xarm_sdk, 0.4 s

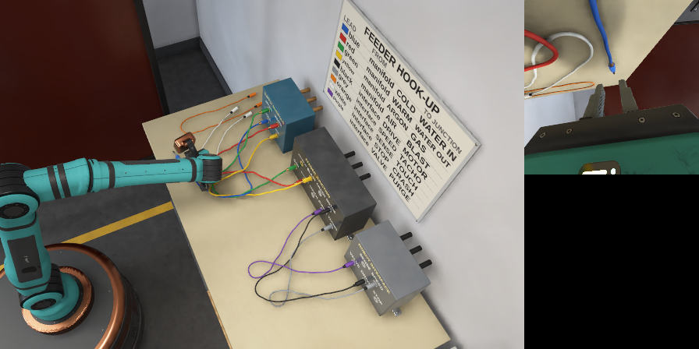R 712 7 68, 0 77 -64, -100 0 1, 26. Camera 374 -826 1352, 34 40 -85, 79 -62 3
arm.set_servo_cartesian([712.1, 6.9, 68.4, 179.5, 50.0, -90.3])
arm.set_gripper_position(203)

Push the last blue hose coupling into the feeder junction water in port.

arm.set_servo_cartesian([707.1, 50.4, 20.3, 180.2, 50.1, -92.2])
